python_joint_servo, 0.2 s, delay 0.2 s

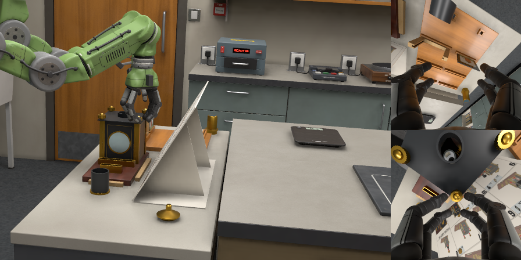R joints -37 23 30 64 110 160 108, 486 112 169, 0 0 -100, 78 62 -1, 30, tips 18 -23 146, 18 24 146, -18 16 144, -18 -16 144. L joints 39 -9 56 75 60 -143 -48, 439 468 172, 18 8 -98, -38 92 0, 93, tips 18 54 147, 18 -54 146, -18 -54 147, -18 54 147. Torso joints 779. Base. Camera 767 -1437 543, -7 97 -25, 99 9 6
right.servo_j([-0.651, 0.395, 0.524, 1.120, 1.913, 2.789, 1.889])
right.gripper.move(0.030)
right.move_thumb(0.018, -0.023, 0.146)
right.move_index(0.018, 0.024, 0.146)
right.move_middle(-0.018, 0.016, 0.144)
right.move_ring(-0.018, -0.016, 0.144)
left.servo_j([0.676, -0.164, 0.979, 1.309, 1.042, -2.499, -0.846])
left.gripper.move(0.093)
left.move_thumb(0.018, 0.054, 0.147)
left.move_index(0.018, -0.054, 0.146)
left.move_middle(-0.018, -0.054, 0.147)
left.move_ring(-0.018, 0.054, 0.147)
torso.move(0.779)
base.move(0.000, 0.000, 0.000)

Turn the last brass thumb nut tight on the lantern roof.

right.servo_j([-0.665, 0.397, 0.621, 0.971, 2.052, 2.628, 1.153])
right.move_index(0.018, 0.024, 0.147)
right.move_middle(-0.018, 0.023, 0.146)
right.move_ring(-0.018, -0.023, 0.146)
left.move_index(0.018, -0.055, 0.146)
left.move_middle(-0.018, -0.055, 0.147)
left.move_ring(-0.018, 0.055, 0.147)
